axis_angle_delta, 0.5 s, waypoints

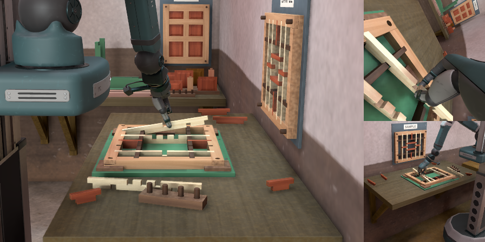R 270 516 62, 31 1 -95, 0 100 1, 1, tips 15 35 124, 16 57 125, 6 45 63. Base. Camera 312 -989 413, 0 97 -22, 100 0 1

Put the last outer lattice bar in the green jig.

position: 0.0 0.0 -1.0; rotation: 0.68 -0.26 0.69 0.7; gripper: 0.1; thumb: 0.2 0.9 -0.3; index: 0.1 -0.9 -0.3; middle: 0.0 0.0 0.0
base: 0.1 0.0 0.0
